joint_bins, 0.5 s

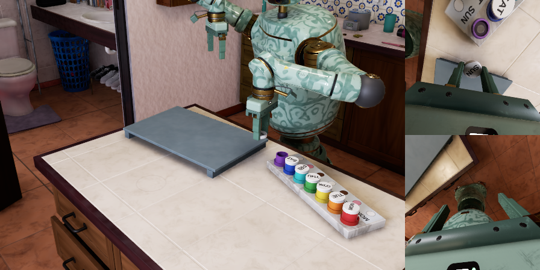R joints 137 33 -88 125 -92 110 -123, 354 -97 224, 0 0 -100, 0 -100 0, 110. L joints 94 86 -69 124 138 -123 24, 402 397 105, 0 -1 -100, 84 55 0, 38. Torso joints 205. Base. Camera 974 1478 701, -30 -84 -44, -94 34 -1

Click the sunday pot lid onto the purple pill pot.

128 128 128 128 128 128 128 255 120 171 124 126 118 149 72 78 128 128 128 128
